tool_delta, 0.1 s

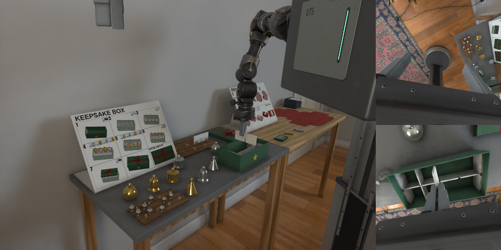R 271 415 1165, 0 100 0, 70 0 71, 3. L -126 -28 460, -1 100 0, -8 0 100, 110. Base. Camera 546, 1 31 95, 100 -3 0

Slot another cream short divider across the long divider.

R499499506500500500497 L500500500 B500500500
